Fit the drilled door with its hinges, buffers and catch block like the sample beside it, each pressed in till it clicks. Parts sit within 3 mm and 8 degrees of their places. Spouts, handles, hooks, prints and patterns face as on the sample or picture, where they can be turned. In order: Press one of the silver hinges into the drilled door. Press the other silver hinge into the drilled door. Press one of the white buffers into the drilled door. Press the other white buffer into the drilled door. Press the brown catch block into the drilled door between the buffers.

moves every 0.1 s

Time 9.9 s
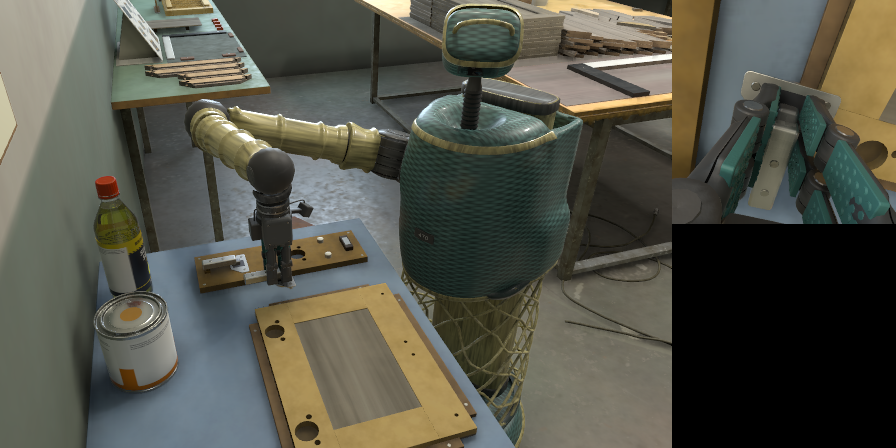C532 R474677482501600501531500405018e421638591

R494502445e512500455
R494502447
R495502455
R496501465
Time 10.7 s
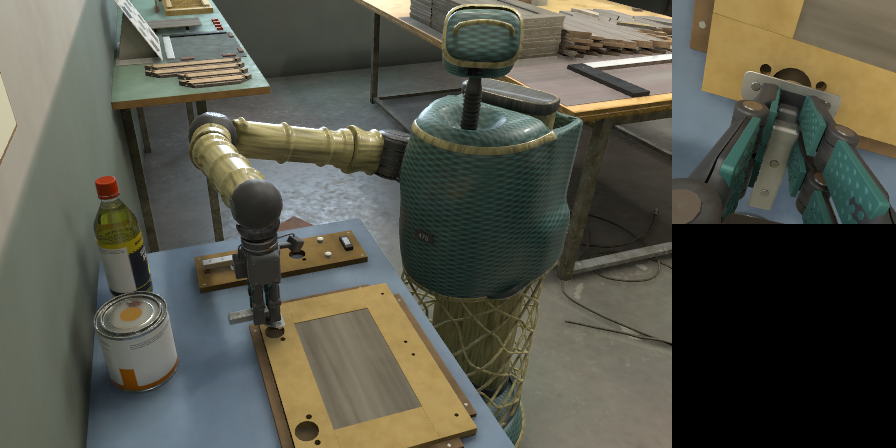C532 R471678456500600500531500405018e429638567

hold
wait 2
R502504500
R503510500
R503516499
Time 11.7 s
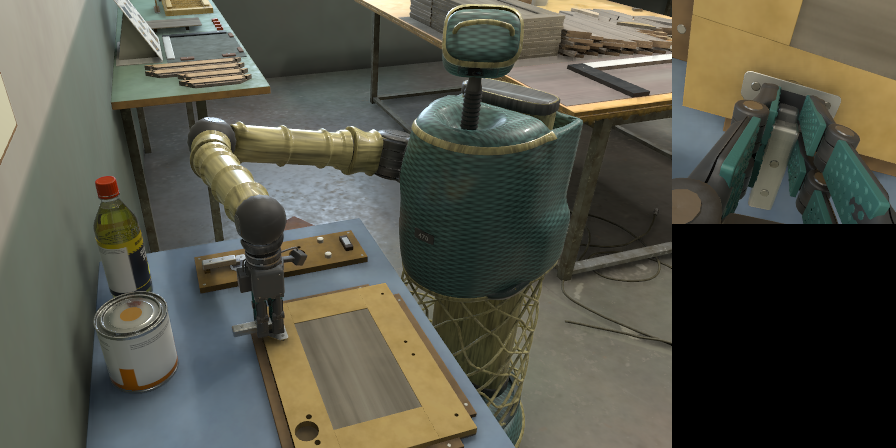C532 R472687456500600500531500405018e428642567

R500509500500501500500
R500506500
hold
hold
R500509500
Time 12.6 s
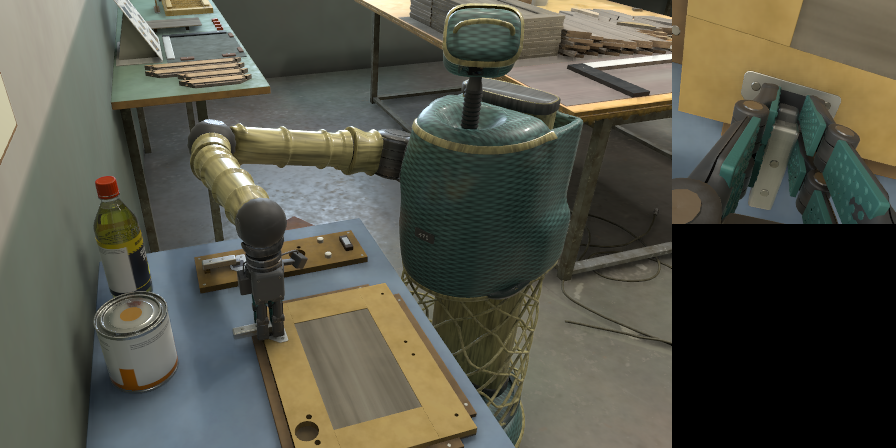C532 R472688456500600499530499405018e428643567

hold
R501512499
R500505499
R500501499
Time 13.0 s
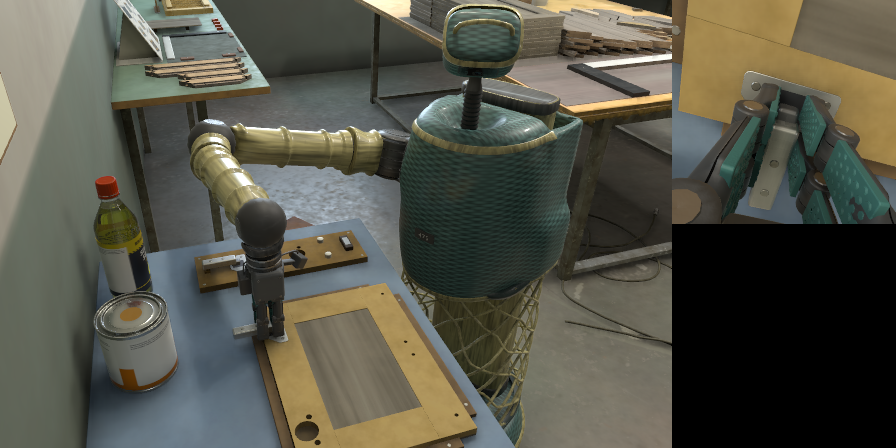C532 R472688456500600500530500405018e428643567

R500499499
R501498499
hold
R501498500
hold
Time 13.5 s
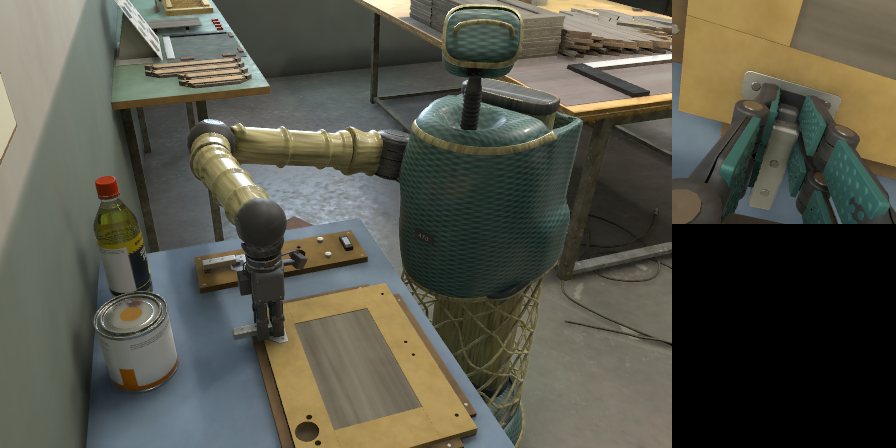C532 R472688456500600500530500405018e428643567

R501499500500500500521
hold
hold
R500499500501500500500
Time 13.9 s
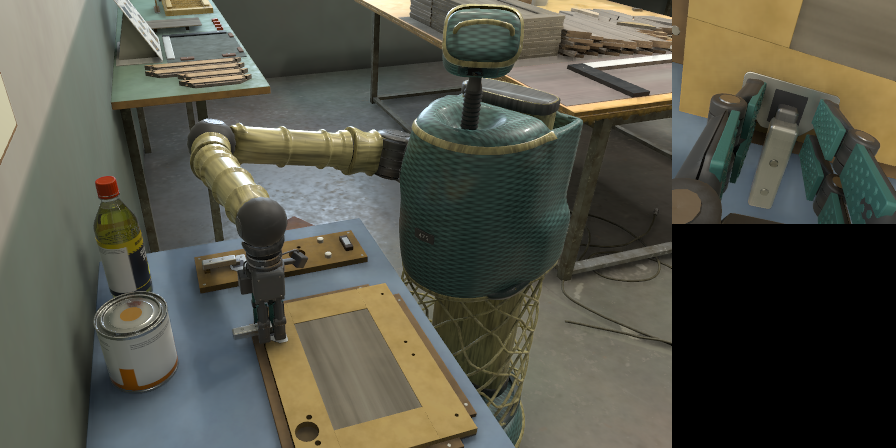C532 R472687456500600499530499405039e428642567

R500495500
R500485501
R498478504
R492480518
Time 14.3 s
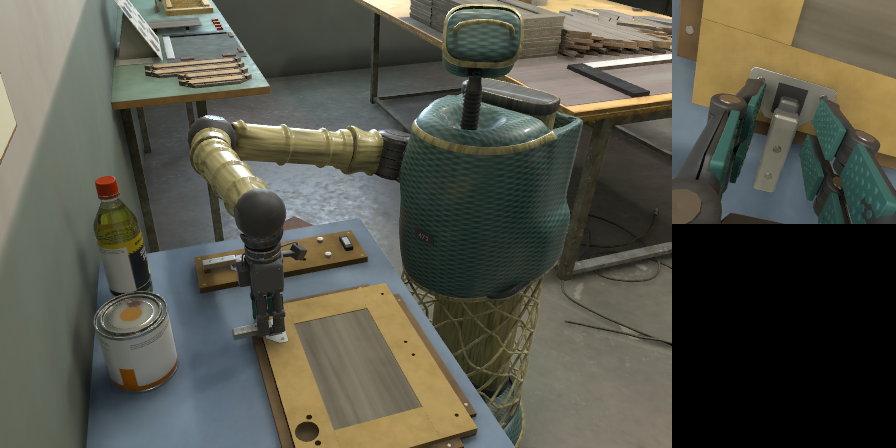C532 R471682456500600500530500405039e429639568

R485487534
R479495544e484504543
R479500546500499500500e484508545
R479503546e486507547
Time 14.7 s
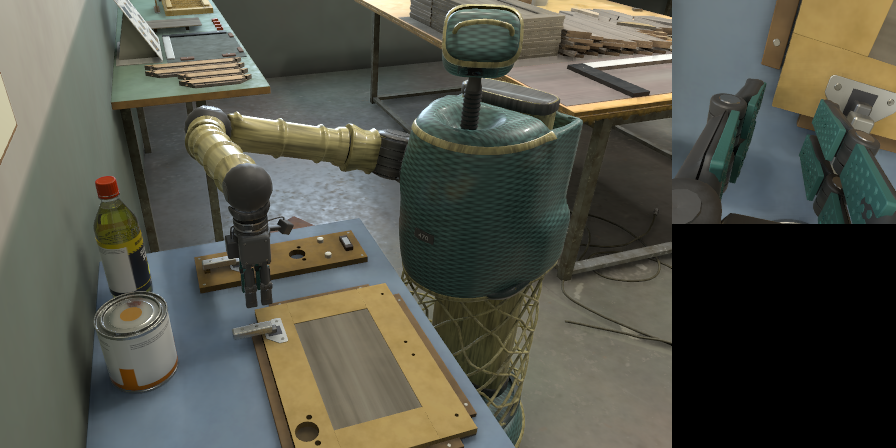C532 R463679474500600499531499405039e422640585

R479503546e488507548
R479502547501499500500e490508548
R479502547
R480501545
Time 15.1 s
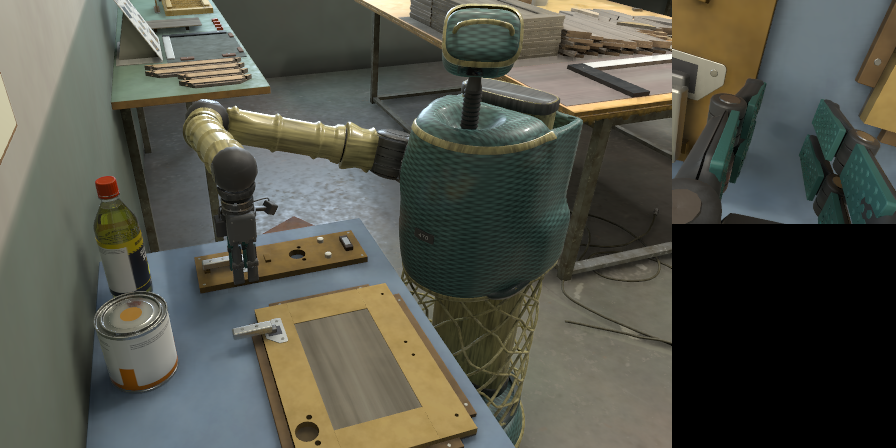C532 R454680494500600499532499405039e418643607

R481500543
R484500536
R488501527
R493501516e499507517
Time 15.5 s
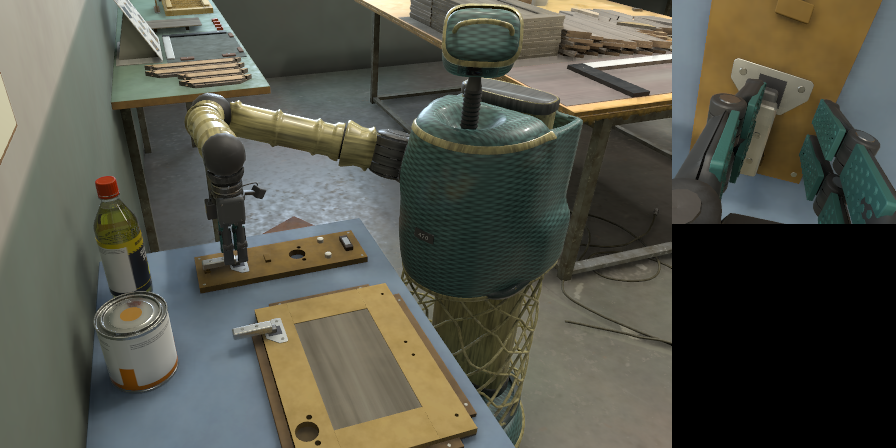C532 R447680510500600499532499405039e417645624

R497500508
R499500503
hold
hold
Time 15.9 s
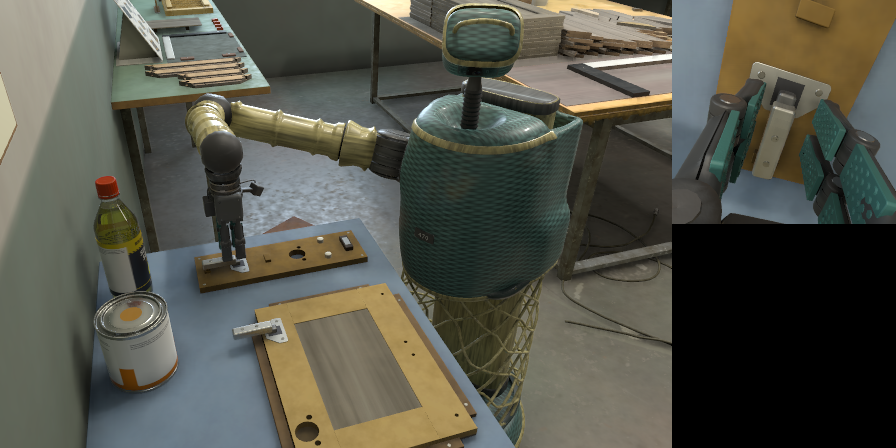C532 R446680512500600500532500405039e417647626

hold
R500504500
R500509500
R500515500
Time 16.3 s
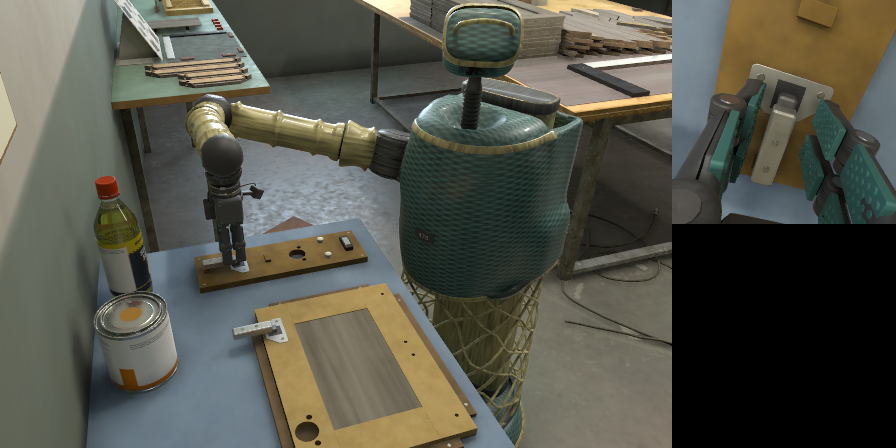C532 R446683512500600500532500405039e417647626

R501518500500501500500
R501515500
R501509500
R501504500
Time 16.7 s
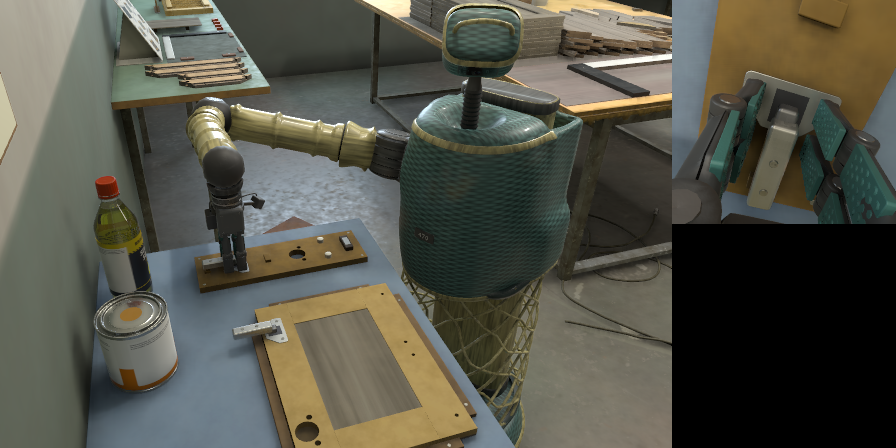C532 R446688512500600500531500405039e416650627

hold
hold
R500501500500500500461
hold
hold
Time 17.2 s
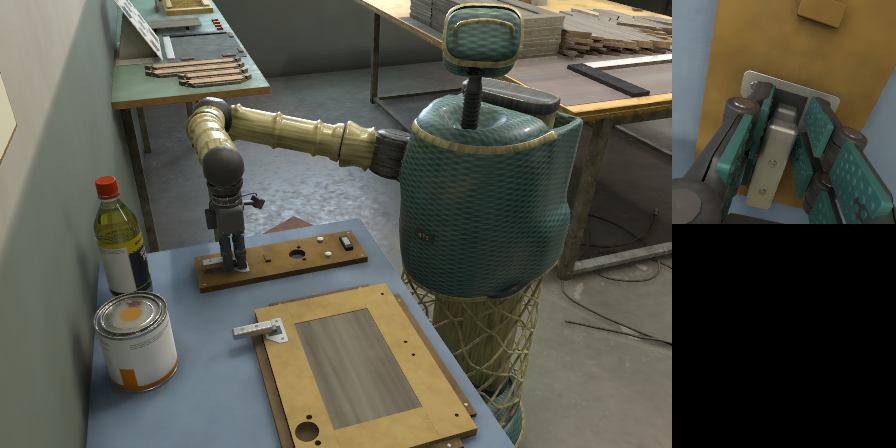C532 R446688512501600500531500405019e416650627

hold
hold
hold
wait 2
R500497499
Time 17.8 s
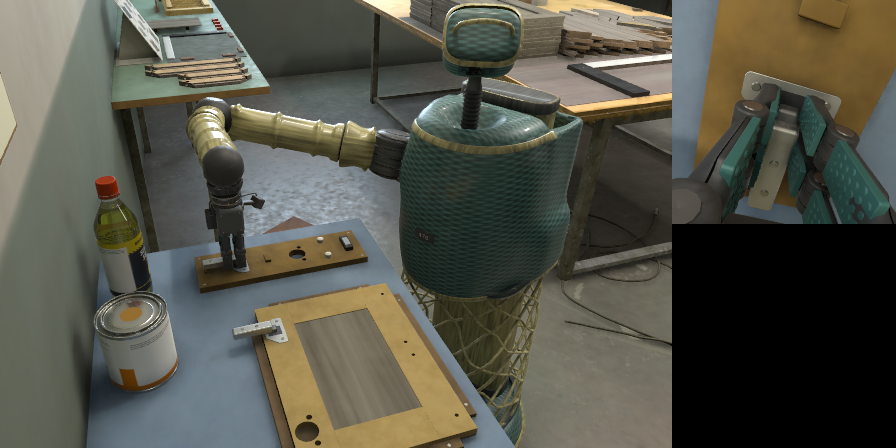C532 R446688512500600500531500405018e416650627

R500492499
R501485499
R502480496
R507477483
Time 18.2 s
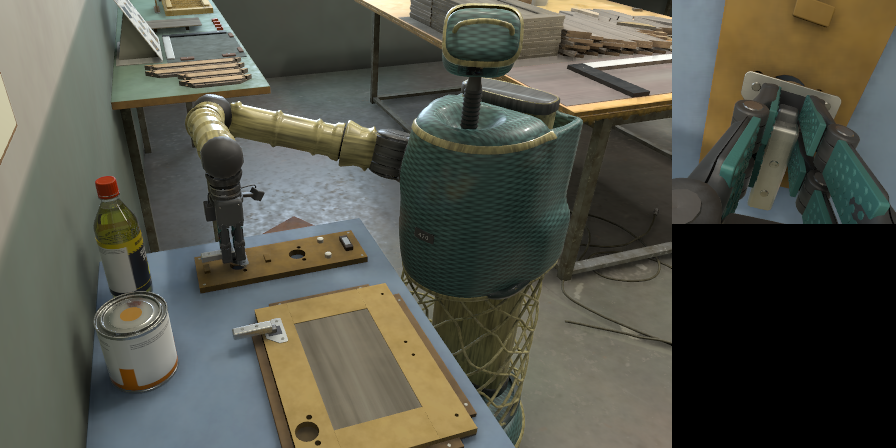C532 R446682511500600500531500405018e417647626

R512478468e502486464
R517486457e502491453
R519495452
R519499450
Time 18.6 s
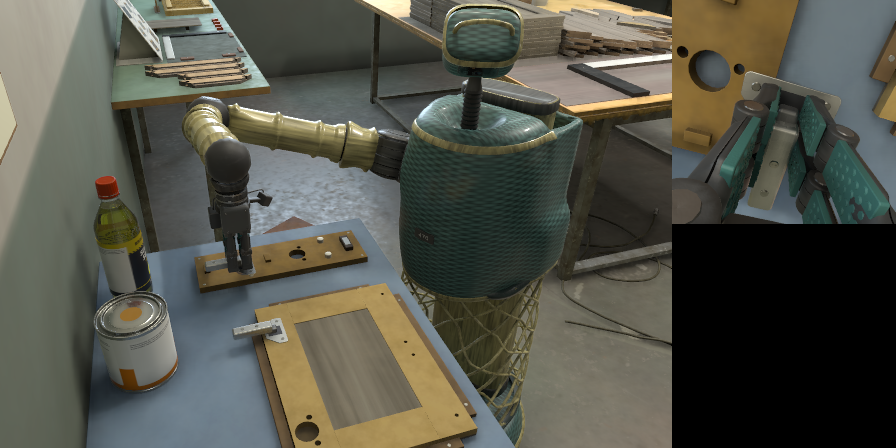C532 R453677492500600501531501405018e418642607

R519500450
R519500450
R519501450e512496451
R519501450e514498450
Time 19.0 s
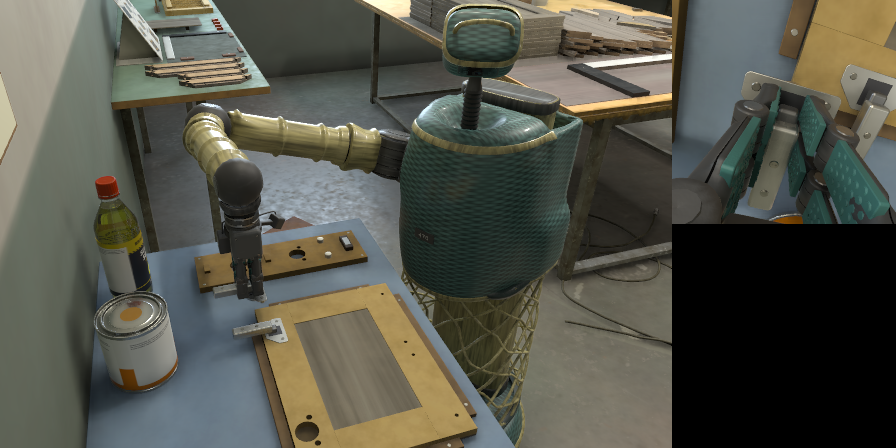C532 R462677470500600501531501405018e423639585

R519501451e516498452
R520500451e518497453
R520500450e521498452
R519500450
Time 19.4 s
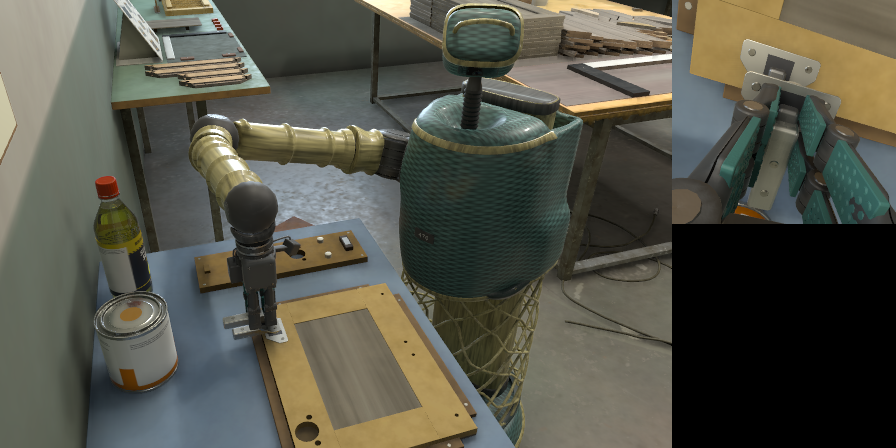C532 R470677448500600501531501405018e431638563

R518500450
R518500451
R519500451
R519501450
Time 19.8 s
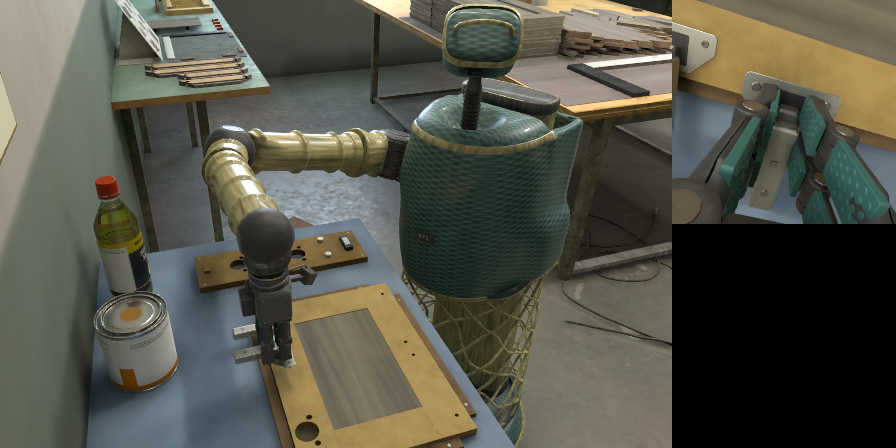C532 R479677427501600501531501405018e444637543

R519501450
R519501451
R518500452
R515500460
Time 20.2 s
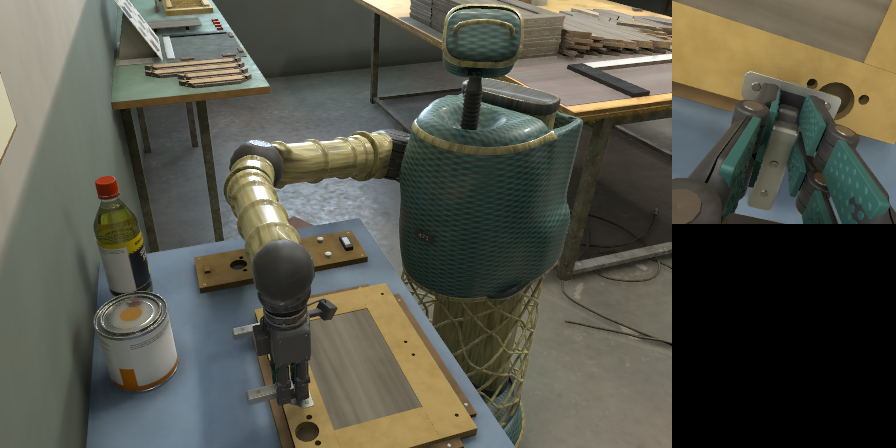C532 R487677406501600501531501405018e461638524

R511500469
R506500481
R502500491
R500499497
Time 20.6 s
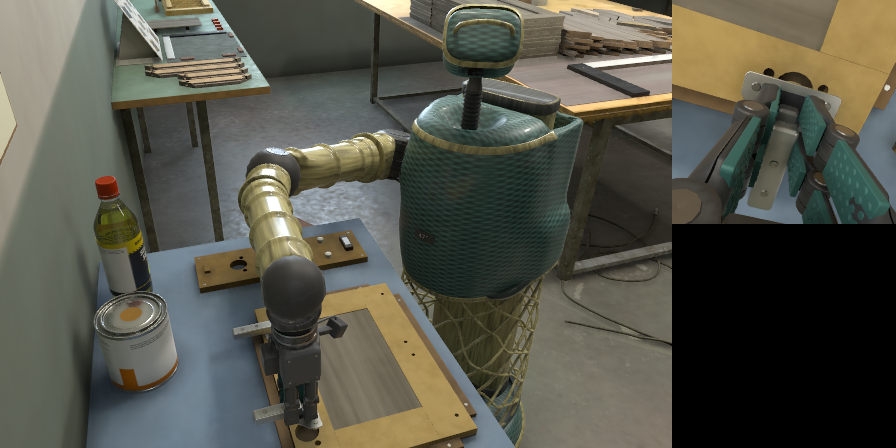C532 R490677398500600500531500405018e471639516

hold
hold
R500500500
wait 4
R499500501
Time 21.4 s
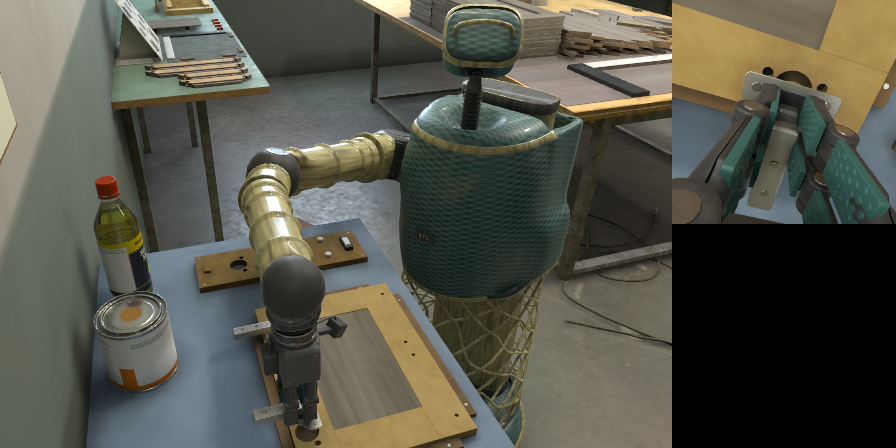C532 R489677398500600500531500405018e471639516

hold
R500499500
hold
R501502499
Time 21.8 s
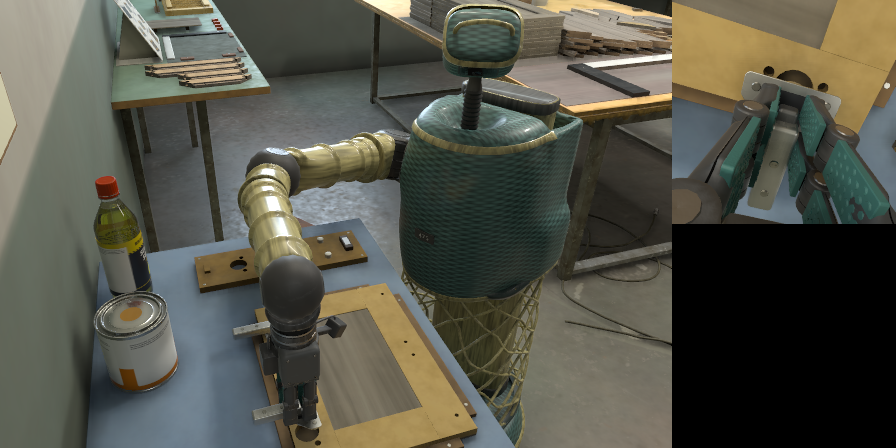C532 R489677398500600500531500405018e471639516

R502507499
R502512498
R503517498
R502517499
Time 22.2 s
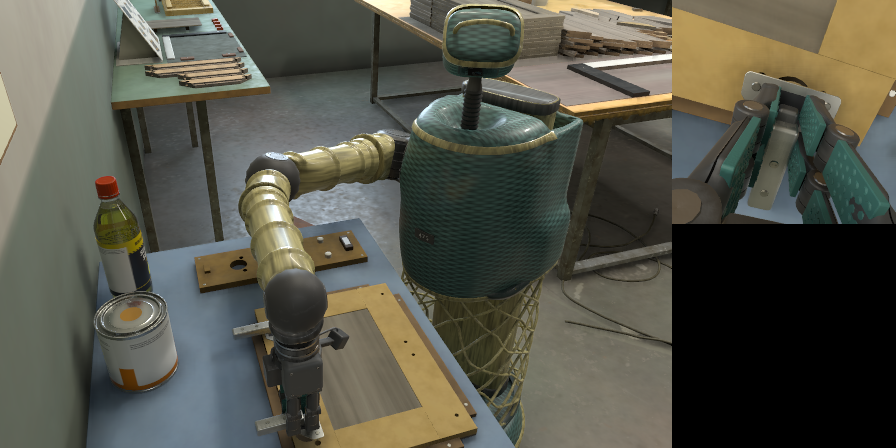C532 R490683397500600500531500405018e471641515

R501513500
R500509500
R500507500
R500505500
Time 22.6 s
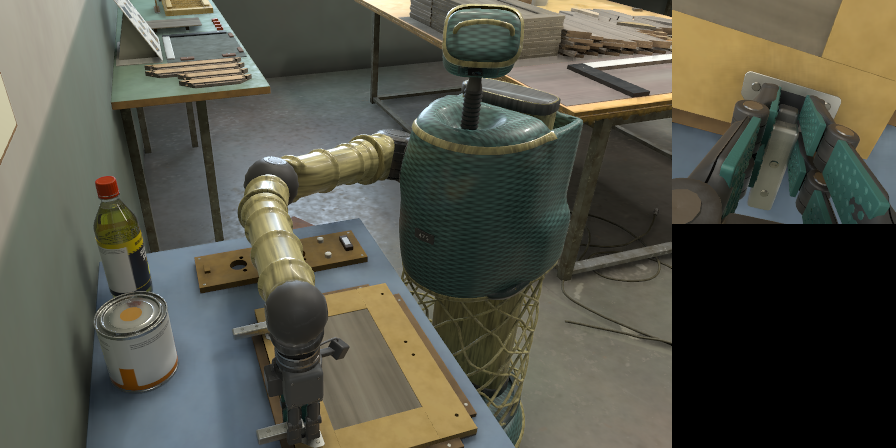C532 R490687397500600500531500405018e470643515

hold
R500502500
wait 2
R501507500
R501512500
R501516500
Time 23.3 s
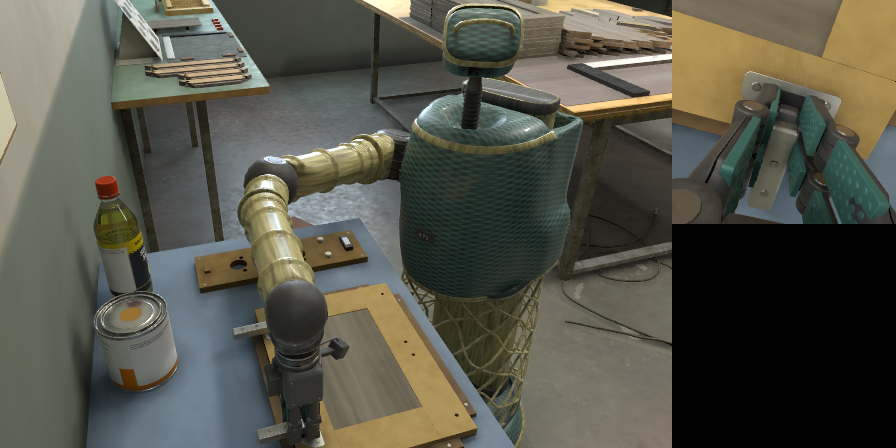C532 R490687397500600499531499405018e469644515

R500519500
hold
hold
R501512500
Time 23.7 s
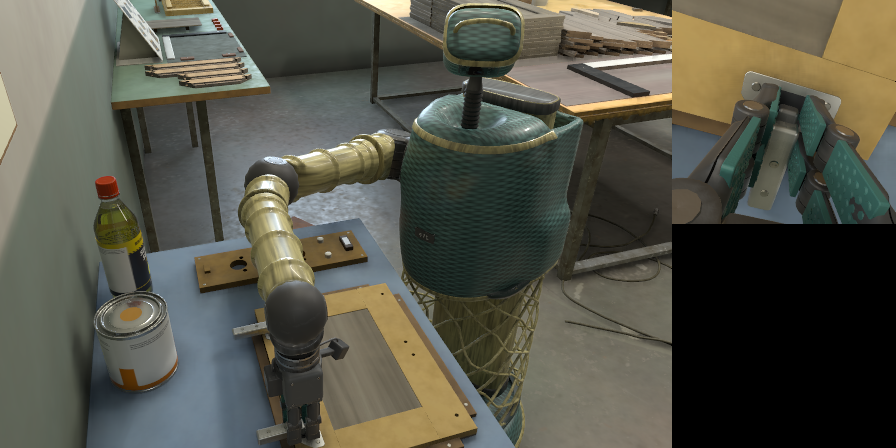C532 R490687397500600499531499405018e469644515

R501505500
R500501500
R500499500
R500498500
hold
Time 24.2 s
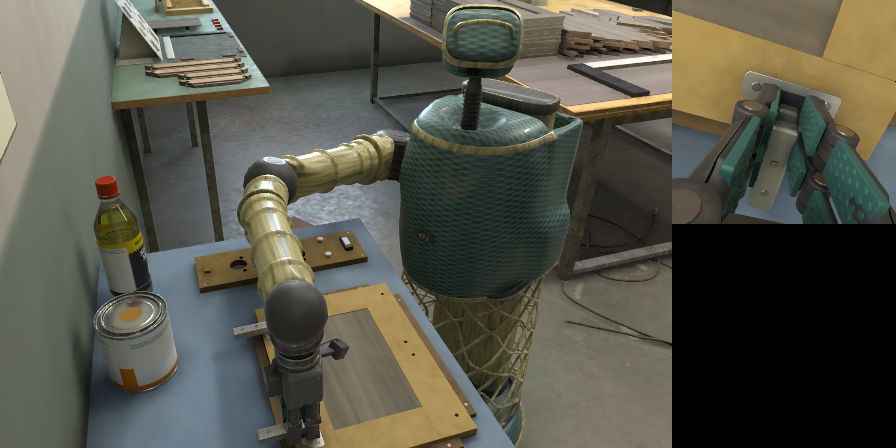C532 R490687397500600499531499405018e469644515

hold
R500499500501500500514
hold
R501497500
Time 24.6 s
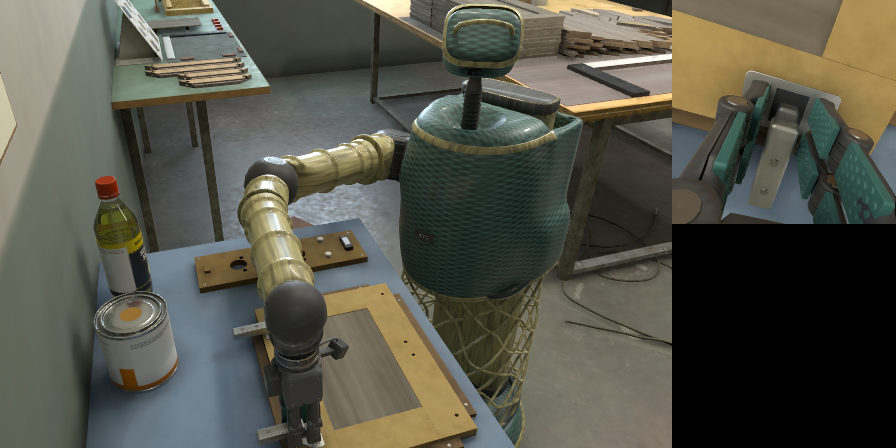C532 R490687397500600500531500405032e470644515

R501494500
R500485501
R500478505
R501479522
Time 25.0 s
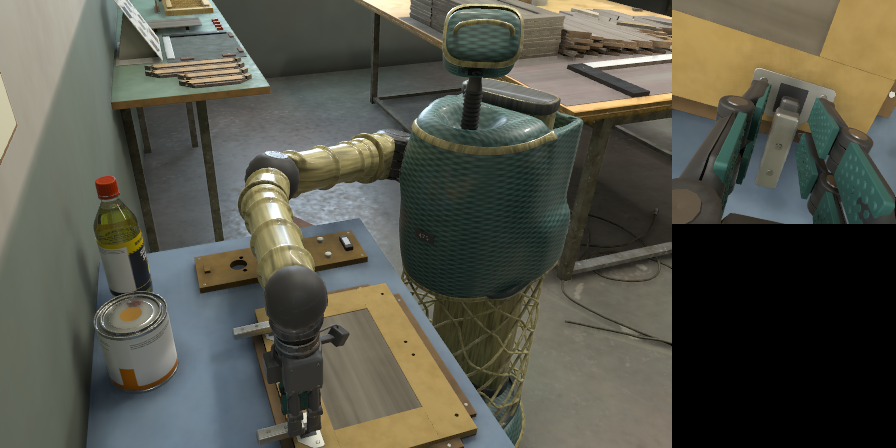C532 R491680399500600500531500405032e470640515

R502486540e465492531
R501492550
R502498552
R504501552500500500500
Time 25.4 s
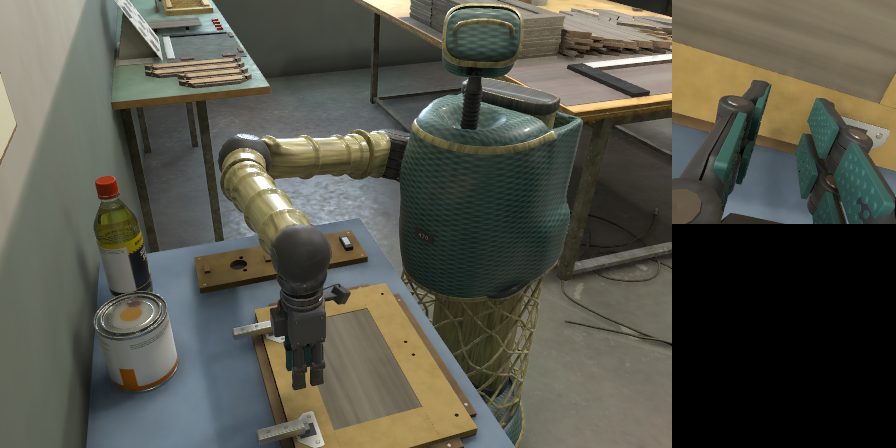C532 R491678421499600499531500405032e454637531

R504502553
R503501554
R502501553
R503501552
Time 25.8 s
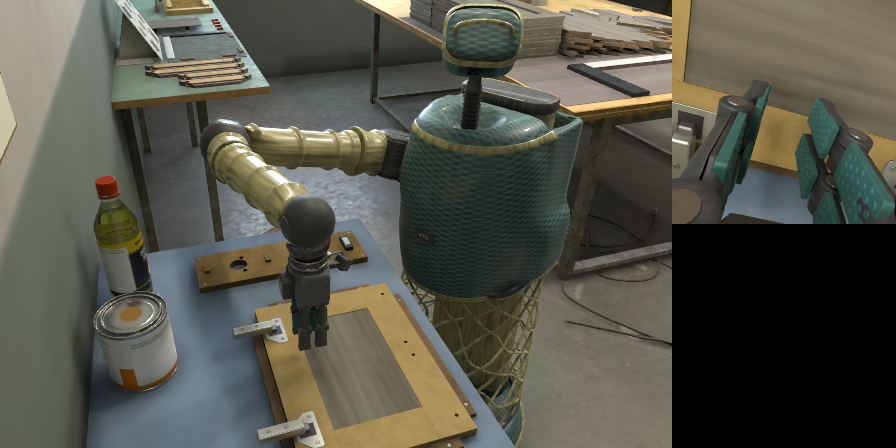C532 R492678444499600499531499405032e440636548

R503501553
R503501553e478503539
R503502553
R503502553
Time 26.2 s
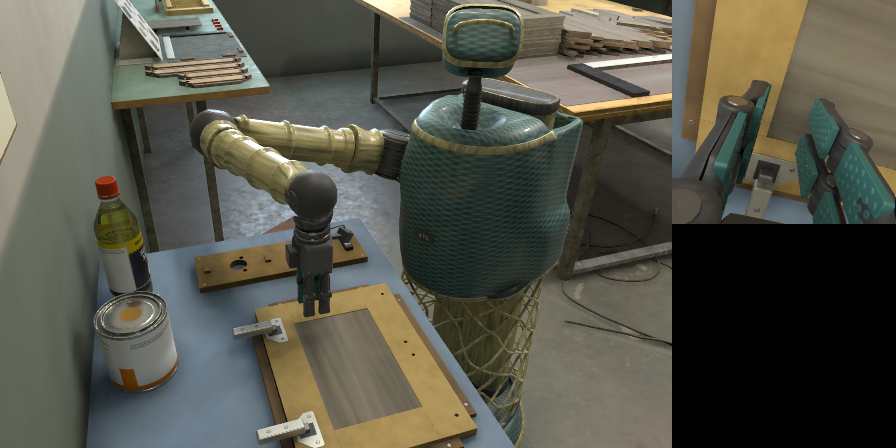C532 R493679467499600499531500405032e431636566

R503501553
R503501553
R503502553501500499500
R503503553e487505541
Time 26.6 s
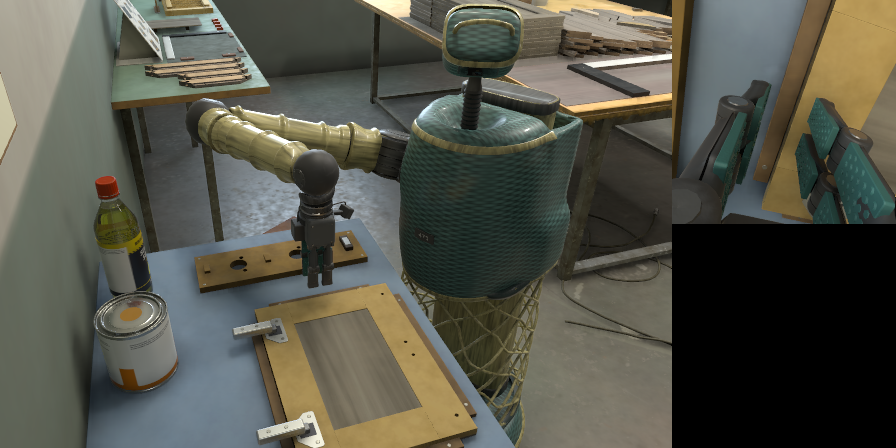C532 R494680490500600499531499405032e424635584

R503503553e488507541
R503505552
R503506550
R503506543
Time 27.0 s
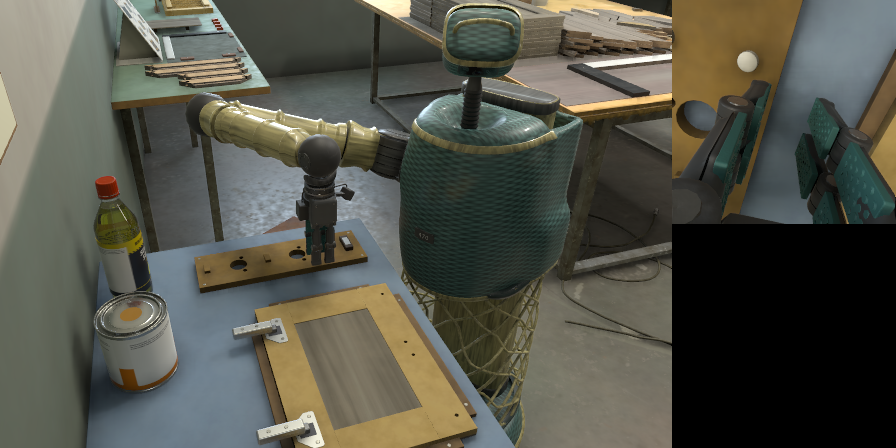C532 R495682512500600499531499405032e420638602

R502505533
R501503520
R501502510
hold
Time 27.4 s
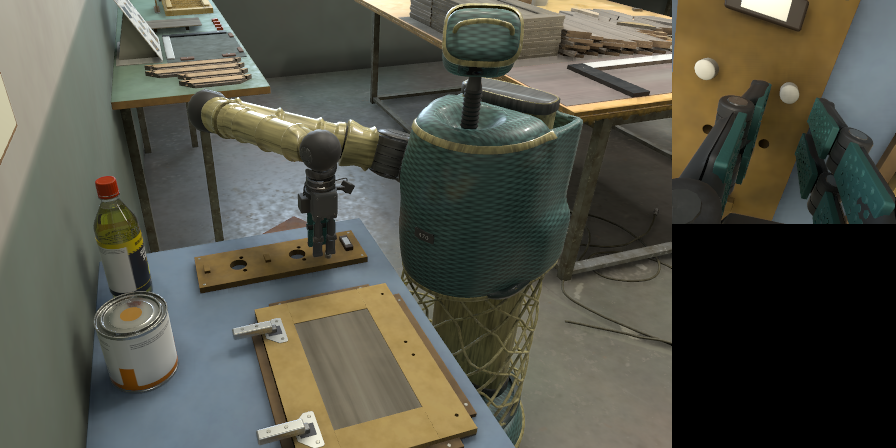C532 R496683520500600500531500405032e419639611

hold
R501500500
hold
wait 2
R501506500
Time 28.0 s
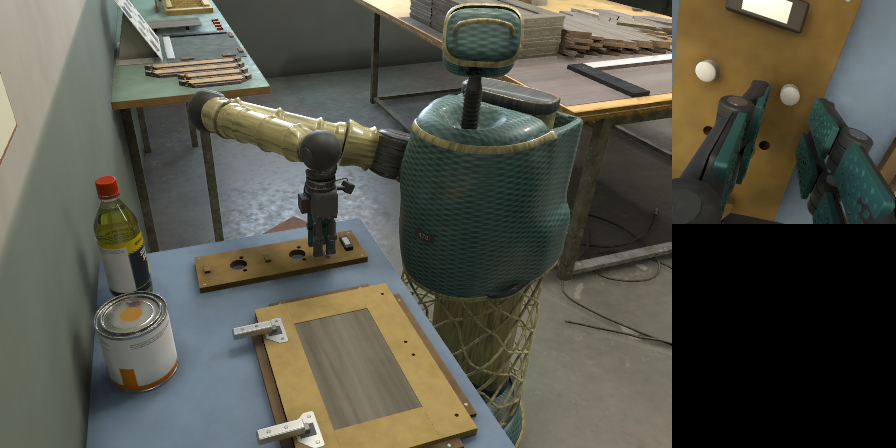C532 R496684520500600500531500405032e419639611

R501511501
R501512500e498508499
R501510500e498508499
hold
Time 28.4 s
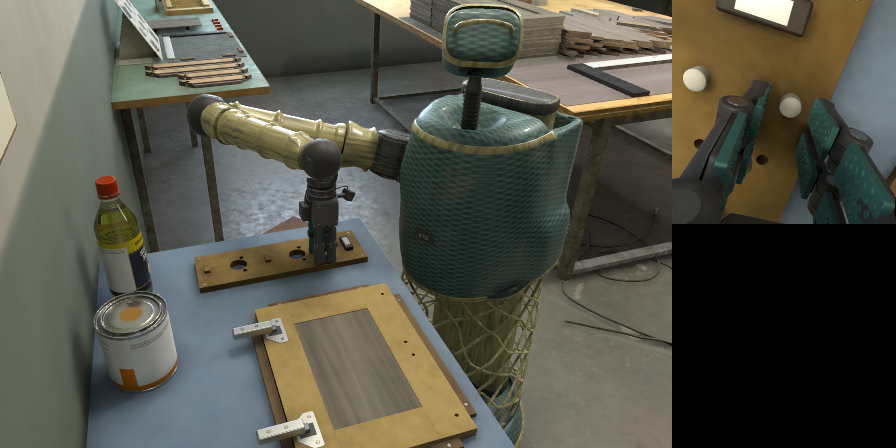C532 R496689520500600500531500405032e418641610

R500501500
hold
hold
R500500500500500500468
hold
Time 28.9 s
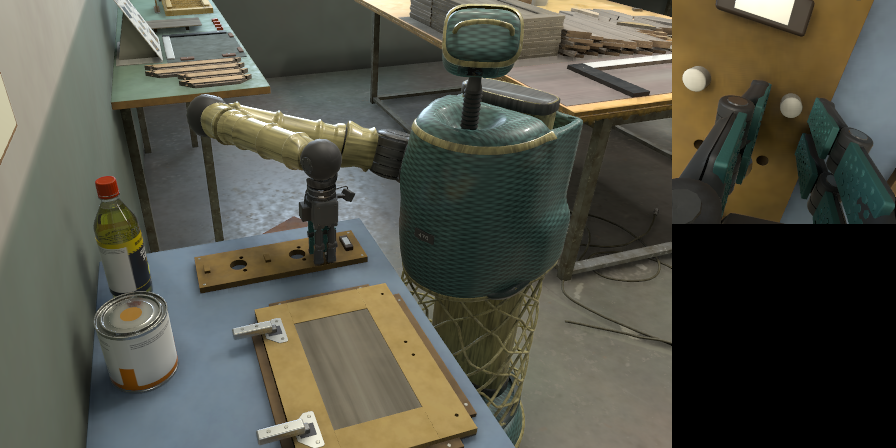C532 R496689520500600500531500405031e418642611

hold
hold
hold
hold
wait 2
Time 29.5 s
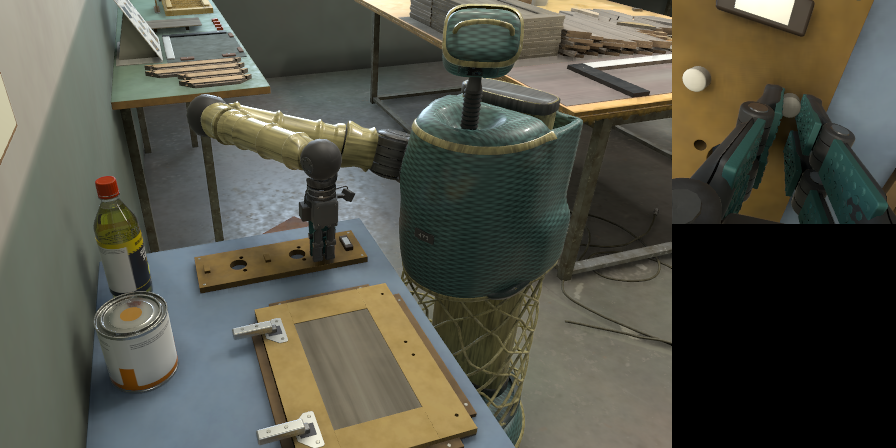C532 R496689520500600500531500405013e418642611

R501496500
R501491499
R502482497
R504476492
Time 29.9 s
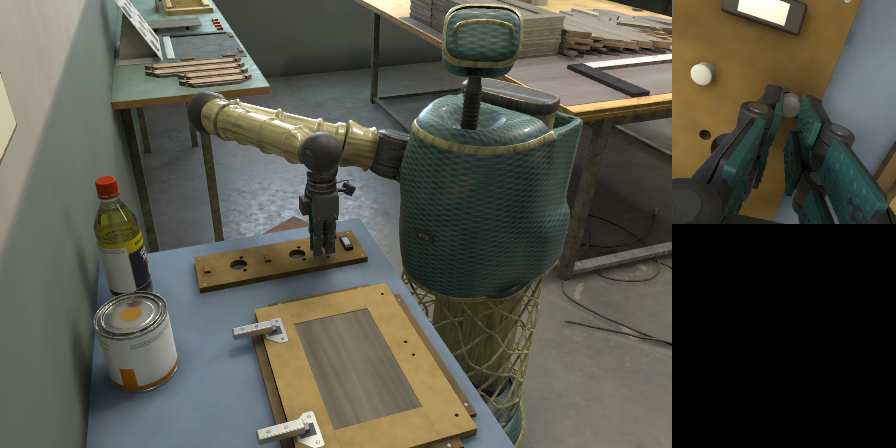C532 R496683519500600500531500405013e418639610

R510477477
R517483462e509486455
R522492453e511490446
R523499451e513492446
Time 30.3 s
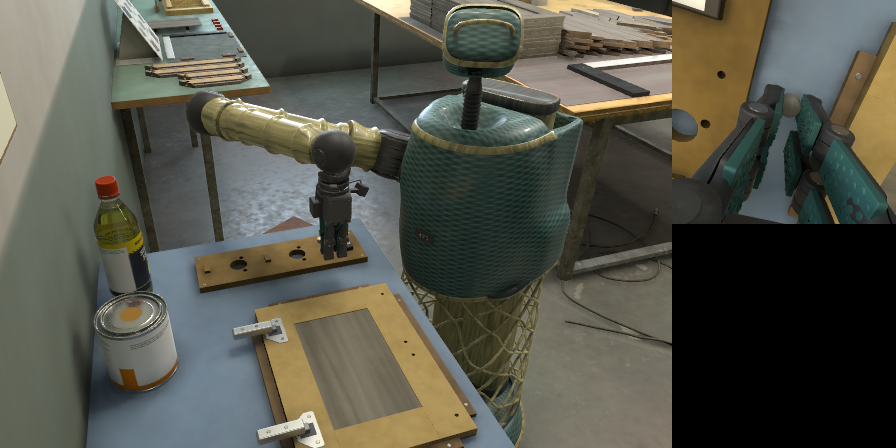C532 R504677503500600501531501405013e423633593

R523501452e515493448
R523501452e517495450
R523501451e519495452
R523501451e520497453
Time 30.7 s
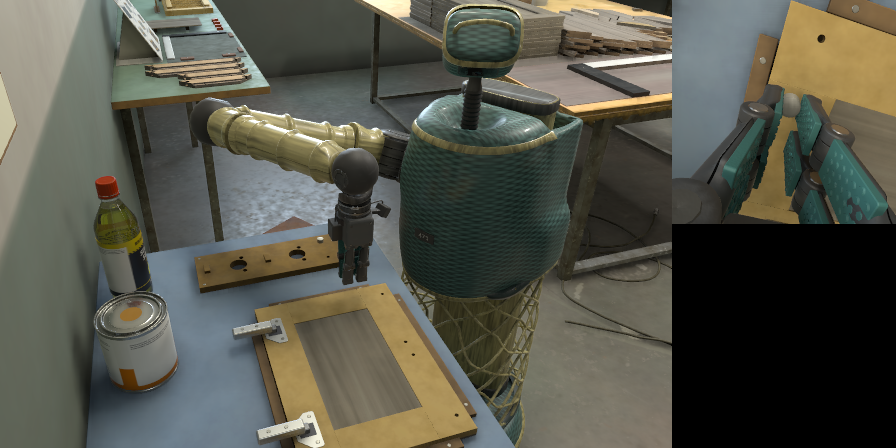C532 R514677482500600501531501405013e431630570

R522501452e522498455
R522502452e523499457
R523502452e525499458
R523501451e527500458
